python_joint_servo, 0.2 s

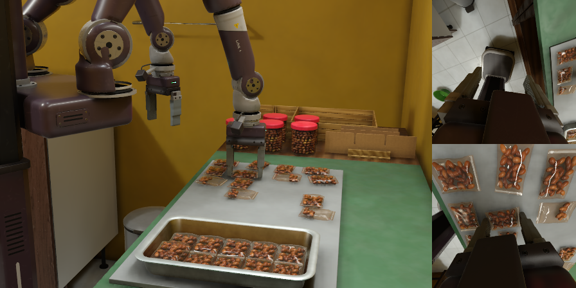R joints 25 22 57 83 0 18 -63, 366 -333 828, -1 0 -100, 61 -79 -1, 65. L joints -37 40 -2 120 0 22 37, 349 -32 919, 0 0 -100, 0 -100 0, 94. Torso joints 731. Base. Camera -606 -1205 1248, 68 68 -26, 71 -70 1
right.servo_j([0.437, 0.382, 0.995, 1.451, -0.005, 0.321, -1.092])
right.gripper.move(0.065)
left.servo_j([-0.651, 0.697, -0.033, 2.087, -0.001, 0.391, 0.652])
left.gripper.move(0.094)
torso.move(0.731)
base.move(0.000, 0.000, 0.000)

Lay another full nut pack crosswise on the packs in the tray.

right.servo_j([0.446, 0.305, 0.975, 1.503, -0.004, 0.363, -1.093])
right.gripper.move(0.057)
left.servo_j([-0.651, 0.696, -0.032, 2.088, -0.001, 0.390, 0.652])
